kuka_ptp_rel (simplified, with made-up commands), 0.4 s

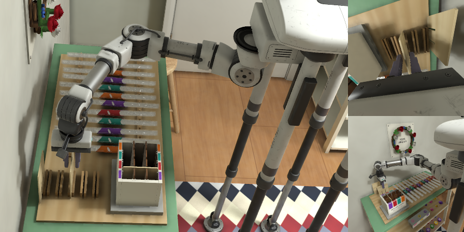R joints 18 91 -92 85 -89 89 -23, 768 235 121, 0 -1 -100, 100 -1 0, 20. Torso joints 644. Base. Camera 688 1304 1366, -13 -71 -69, -99 6 13

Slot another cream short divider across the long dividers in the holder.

PTP_REL {A1 -0.02, A2 -0.02, A3 -0.01, A4 -0.05, A5 0.00, A6 -0.01, A7 -0.03}
GRIP(0.4)
